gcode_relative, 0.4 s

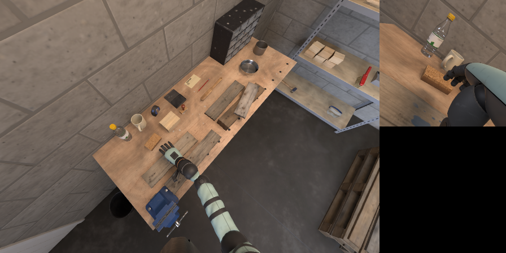R 431 -59 70, 27 1 -96, 96 -1 27, 96, tips 15 -22 118, 27 115 119, 5 116 120, -17 116 116, -42 111 97. Base. Camera 238 -41 953, 25 -26 -93, -73 -68 0

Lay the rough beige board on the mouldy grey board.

G91 G1 X-2.5 Y2.1 Z-29.8 A1.5 B12.0 C0.1 S96.0
